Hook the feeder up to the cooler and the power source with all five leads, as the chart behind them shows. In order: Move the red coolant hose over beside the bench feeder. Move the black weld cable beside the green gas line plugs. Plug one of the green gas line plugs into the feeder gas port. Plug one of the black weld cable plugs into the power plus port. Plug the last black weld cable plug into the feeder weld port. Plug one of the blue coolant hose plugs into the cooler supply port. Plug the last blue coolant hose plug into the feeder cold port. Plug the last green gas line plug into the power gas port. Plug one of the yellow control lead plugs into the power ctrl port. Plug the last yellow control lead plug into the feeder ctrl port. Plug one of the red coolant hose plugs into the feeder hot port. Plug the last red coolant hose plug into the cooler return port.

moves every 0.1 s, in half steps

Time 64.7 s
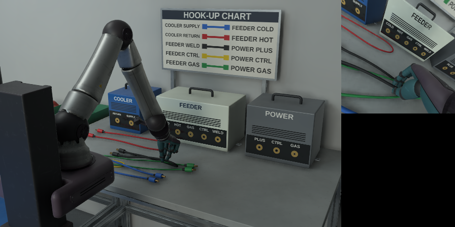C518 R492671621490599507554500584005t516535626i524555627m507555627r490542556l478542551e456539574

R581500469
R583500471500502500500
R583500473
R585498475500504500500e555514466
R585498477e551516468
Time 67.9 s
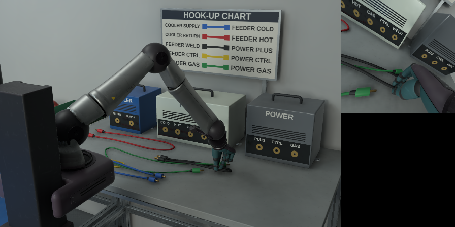C518 R544677610490599507556500583005t515534626i524553626m506555627r490543556l478542551e486557563

R479512473
R483504477
hold
hold
hold
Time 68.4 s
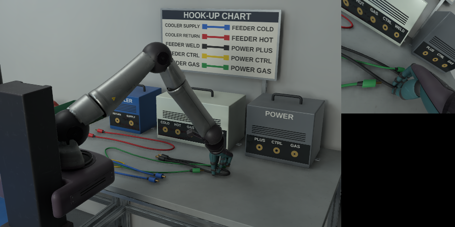C518 R541679606490599507556500583005t515534626i524553626m506555627r490543556l478542551e486556560

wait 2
Rt501518495i499493497
R498500498
R496500496
Rt501519494
Rt501520494i498492497m499490495
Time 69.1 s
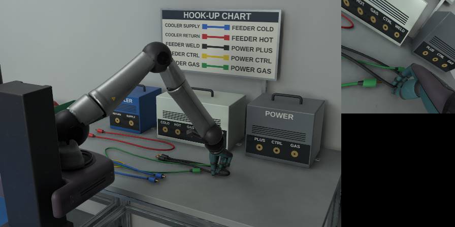C518 R541679606490599507556500583005t515535626i525554626m506556627r490543556l478542551e486555560

R498500498t501521493i497491497
Rt501523492i497490496m499489494
Rt501525491i497489496m499488494
hold
hold
Rt501517494i499495498m500494496r500499502l501499501
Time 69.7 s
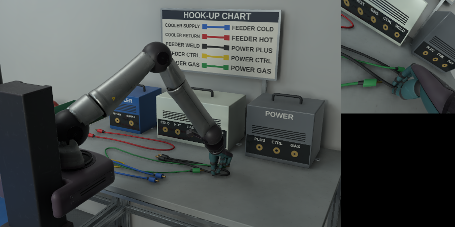C518 R541679606490599507556500583005t515535626i524553626m506555627r490543556l478542551e486555560

Rt500502497i500508500m501504498r501496504l501497503
Rt500492498i500514500m501512499r500498508l501498507
Rt500490499i500516500m500512499r500499507
Ri500509499l500500504
Rt500496500i500502499m500502500r500500502
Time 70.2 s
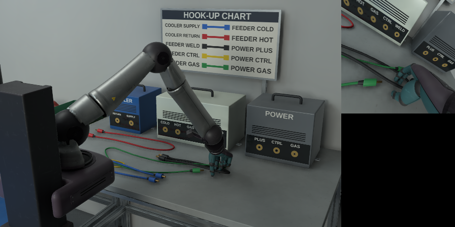C518 R541679606490599507556500583028t515526625i524569626m506568625r490540565l479539558e486556560

Rl500500501
Rt500501500
hold
R498496500
R498482500
R498466498500506500500
